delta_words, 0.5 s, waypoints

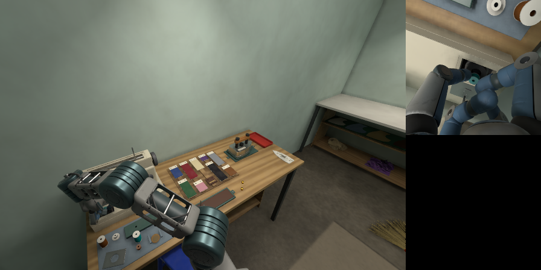R -468 706 468, -6 96 27, -99 -3 -13, 16, tips 0 -18 158, 21 0 125, 0 17 157, 23 0 98. Base. Camera 803, 0 54 84, 100 0 0

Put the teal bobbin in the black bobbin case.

R down 12 near 1 tipright 2 close 15t500502498i500500500m500497499r500500500 B500500500
